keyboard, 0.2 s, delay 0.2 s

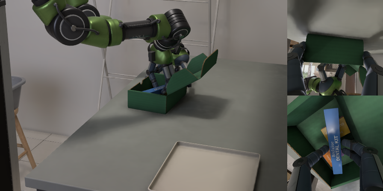R 66 507 1458, 5 100 5, 67 0 -74, 29, tips 0 -23 145, 12 23 146, -12 23 146. L 97 518 1555, -28 56 -78, 94 0 -34, 126, tips 0 74 145, 12 -71 147, -12 -76 145. Base. Camera 558, 1 35 94, 100 -2 0

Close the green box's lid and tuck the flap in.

R> r25 z5 L> x10
